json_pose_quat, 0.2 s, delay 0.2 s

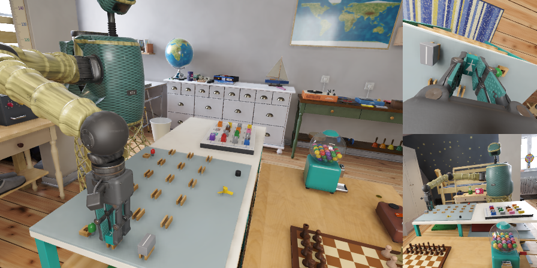R 898 -540 48, 0 0 -100, -93 -37 0, 22. Base. Camera 1306 -755 441, -59 73 -34, 77 64 5
{"arm": {"position": [0.898, -0.540, 0.048], "rotation": [0.001, -0.828, 0.561, -0.002], "gripper": 0.022}, "base": [0.000, 0.000, 0.000]}

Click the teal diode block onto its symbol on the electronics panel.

{"arm": {"position": [0.898, -0.540, 0.052], "gripper": 0.000}}
